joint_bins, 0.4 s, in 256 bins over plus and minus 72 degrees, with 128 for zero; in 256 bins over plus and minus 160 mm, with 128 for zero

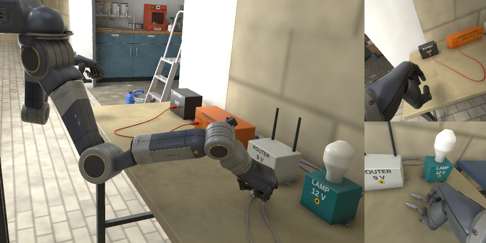R joints 54 41 -17 66 38 -70 2, 562 -502 35, 24 38 -89, 85 -53 0, 6, tips 17 32 107, 18 62 108, 7 44 74, -10 40 66, -21 39 60. L joints 95 16 -28 132 67 -112 -11, 310 329 153, 22 -32 -92, -97 -9 -21, 5, tips 18 -32 106, 18 -62 108, 6 -43 74, -10 -40 66, -21 -39 59. Torso joints 590. Base. Camera -1 -1150 499, 43 85 -32, 90 -43 7

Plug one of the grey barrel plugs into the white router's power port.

124 124 127 125 126 135 128 15 128 128 128 128 128 128 128 128 128 128 128 128 128 128 128 128 128 128 128 128 128 128 14 128 128 128 128 128 128 128 128 128 128 128 128 128 128 128 128 128 128 128
